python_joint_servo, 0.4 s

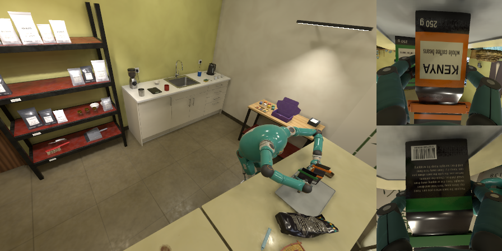R joints 93 94 -68 108 -26 63 6, 447 -178 97, -17 82 -54, -98 -19 1, 99, tips 0 -60 146, 12 56 147, -12 56 147. L joints 95 79 -73 128 -121 10 116, 495 17 91, 35 -87 -35, 93 38 0, 78, tips 0 50 145, 12 -45 147, -12 -45 146. Torso joints 340. Base. Camera 403 -1550 1227, -59 55 -59, 63 77 8
right.servo_j([1.625, 1.637, -1.181, 1.879, -0.456, 1.096, 0.099])
right.gripper.move(0.099)
right.move_thumb(0.000, -0.060, 0.146)
right.move_index(0.012, 0.056, 0.147)
right.move_middle(-0.012, 0.056, 0.147)
left.servo_j([1.653, 1.386, -1.274, 2.240, -2.120, 0.175, 2.020])
left.gripper.move(0.078)
left.move_thumb(0.000, 0.050, 0.145)
left.move_index(0.012, -0.045, 0.147)
left.move_middle(-0.012, -0.045, 0.146)
torso.move(0.340)
base.move(0.000, 0.000, 0.000)

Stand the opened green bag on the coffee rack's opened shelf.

right.servo_j([1.625, 1.636, -1.181, 1.877, -0.456, 1.097, 0.099])
right.gripper.move(0.073)
right.move_thumb(0.000, -0.044, 0.146)
right.move_index(0.012, 0.041, 0.147)
right.move_middle(-0.012, 0.041, 0.147)
left.servo_j([1.652, 1.383, -1.277, 2.238, -2.122, 0.179, 2.018])
left.gripper.move(0.063)
left.move_thumb(0.000, 0.037, 0.145)
left.move_index(0.012, -0.036, 0.146)
left.move_middle(-0.012, -0.035, 0.146)
